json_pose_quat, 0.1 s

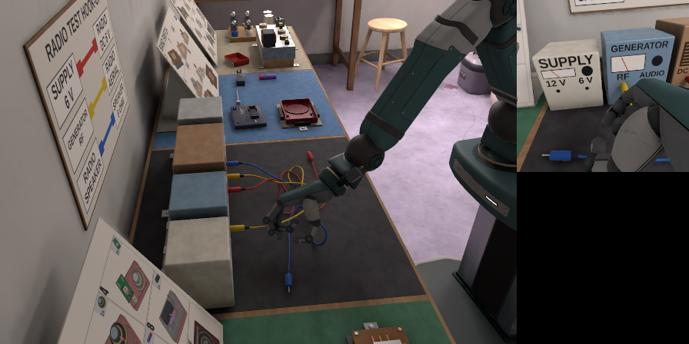R 657 163 47, 37 60 -71, 86 -51 1, 10, tips 17 29 106, 17 65 108, 6 43 74. Base. Camera 833 772 655, -16 -81 -57, -98 22 -3
{"arm": {"position": [0.657, 0.163, 0.047], "rotation": [0.183, -0.803, -0.458, -0.335], "gripper": 0.010, "thumb": [0.017, 0.029, 0.106], "index": [0.017, 0.065, 0.108], "middle": [0.006, 0.043, 0.074]}, "base": [0.000, 0.000, 0.000]}

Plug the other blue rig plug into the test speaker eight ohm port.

{"arm": {"position": [0.657, 0.173, 0.034], "rotation": [0.180, -0.795, -0.470, -0.337], "middle": [0.006, 0.043, 0.075]}}
